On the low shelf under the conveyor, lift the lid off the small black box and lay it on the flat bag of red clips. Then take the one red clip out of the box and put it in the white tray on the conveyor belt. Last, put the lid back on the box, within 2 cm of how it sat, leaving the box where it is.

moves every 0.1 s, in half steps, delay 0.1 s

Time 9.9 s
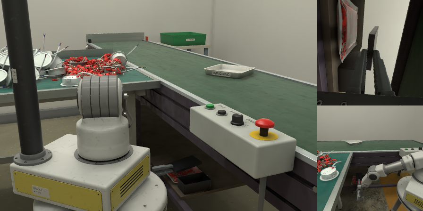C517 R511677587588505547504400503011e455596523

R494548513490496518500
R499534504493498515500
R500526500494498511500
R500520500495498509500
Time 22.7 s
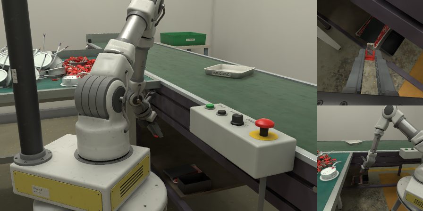C517 R495627567532581550582502443018e489499508

R477360499506474508500
R479360502508476507500
R481362507511478506500
R489360513511480504500
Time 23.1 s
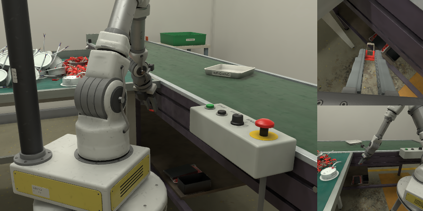C517 R491598567518580558591509459018e482478486

R504364528511482504500
R521368546513484504500
R550388562513488504500
R572412571512494502500
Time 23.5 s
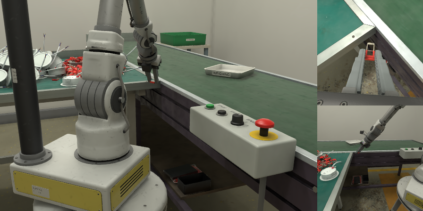C517 R492571573508574566595515472018e474469468

R595434576
R606452577504502499500
R615474574503504499500e551534558
R620488571503504499500e558542562
